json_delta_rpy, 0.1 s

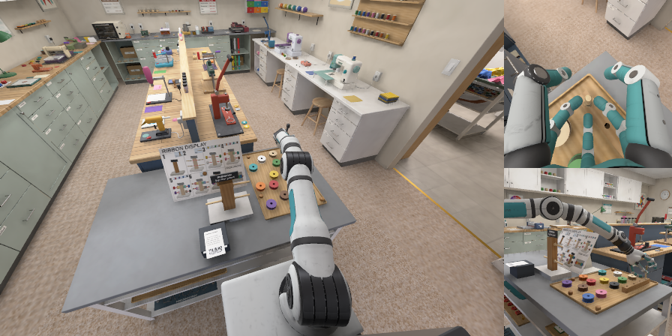R 895 -331 85, 53 -45 -72, -82 -8 -56, 61, tips 0 -53 147, 50 -17 147, 10 14 147, -26 36 147, -16 -6 147. Base. Camera 22 163 844, 67 -20 -71, -28 -96 0

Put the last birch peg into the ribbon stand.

{"arm": {"grip": 0.37, "middle": {"middle_x": -1.1, "middle_y": -1.1, "middle_z": 0.1}, "little": {"little_x": 1.7, "little_y": 0.6, "little_z": 0.1}}}
